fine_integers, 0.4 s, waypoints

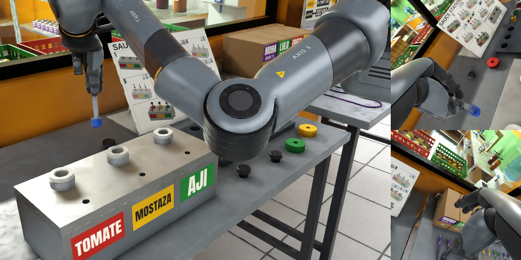R 432 -396 466, -1 0 -100, 90 -43 -1, 96, tips 17 -13 122, 29 106 123, 6 107 125, -18 107 121. L 557 383 263, 0 0 -100, -73 69 -1, 1, tips 17 -39 123, 24 -55 124, 6 -58 124, -14 -42 56. Base. Camera -67 907 543, 51 -74 -43, -82 -58 3
43173,-39605,46600,-26483,-16774,54,9600,1686,-1271,12193,2906,10598,12349,560,10702,12461,-1797,10682,12107,55739,38281,26255,-12454,28821,-94,136,1674,-3864,12307,2417,-5454,12415,560,-5846,12435,-1351,-4231,5645,0,0,0

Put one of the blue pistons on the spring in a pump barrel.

43164,-39618,46601,-26491,-16776,59,9600,1682,-1267,12195,2905,10594,12351,560,10697,12462,-1797,10676,12109,49524,52896,25761,-13911,28183,63,0,1779,-5025,11916,2422,-5015,12251,560,-5154,12144,-1334,-4193,5639,-1,5,-1
